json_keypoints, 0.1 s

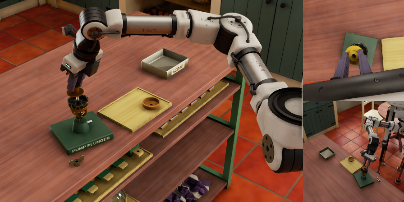R 825 -188 187, 36 -12 -92, -31 -95 0, 21. Camera 337 789 851, 22 -80 -56, -96 -27 1
{"arm": {"points": [781.8, -174.4, 297.7, 831.7, -168.9, 186.7, 819.0, -208.0, 186.7]}}

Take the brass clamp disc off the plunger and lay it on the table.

{"arm": {"points": [790.6, -134.7, 312.6, 837.4, -137.4, 201.7, 831.8, -157.0, 201.7]}}
